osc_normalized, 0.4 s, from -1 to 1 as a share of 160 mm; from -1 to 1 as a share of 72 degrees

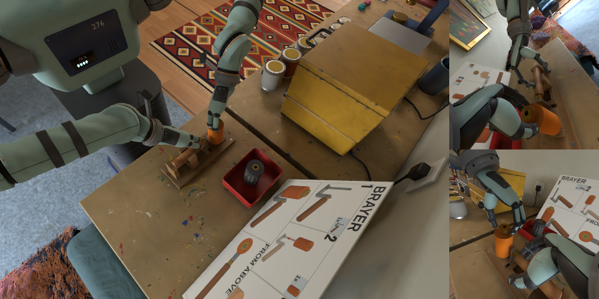R 435 43 101, -27 46 -84, 92 38 -9, 39, tips 13 13 105, 18 65 105, 4 66 105. L 458 132 119, -1 1 -100, -52 86 1, 34, tips 12 -16 104, 18 -63 106, 3 -62 105. Base. Camera 735 -134 644, -32 36 -88, 70 71 4

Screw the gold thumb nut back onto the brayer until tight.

[0.002, -0.002, -0.001, 0.000, 0.000, 0.000, 0.03, 0.000, 0.000, 0.000, 0.000, 0.000, 0.000, 0.000, 0.000, 0.000, 0.000, 0.000, 0.000, 0.003, 0.000, 0.581, 0.14, 0.000, 0.000, 0.000, 0.000, 0.000, 0.000, 0.000, 0.000, 0.000, 0.000, 0.000, 0.000]
